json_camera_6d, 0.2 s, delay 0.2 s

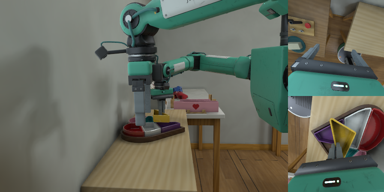R 88 83 1223, 3 99 16, -92 9 -38, 3. L 0 41 575, 4 99 16, 12 -16 98, 110. Base. Camera 376, -3 -99 -15
{"right": {"position": [0.088, 0.083, 1.223], "rotation": [0.385, 0.133, -0.913, -0.922, 0.090, -0.376], "gripper": 0.003}, "left": {"position": [0.000, 0.041, 0.575], "rotation": [-0.992, 0.017, 0.124, 0.120, -0.160, 0.980], "gripper": 0.110}, "base": [0.000, 0.000, 0.000]}

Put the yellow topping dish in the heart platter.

{"right": {"position": [0.104, 0.078, 1.311], "rotation": [0.591, 0.106, -0.799, -0.806, 0.116, -0.581], "gripper": 0.000}, "left": {"position": [0.000, 0.040, 0.576], "rotation": [-0.992, 0.017, 0.124, 0.120, -0.159, 0.980], "gripper": 0.110}, "base": [0.000, 0.000, 0.000]}
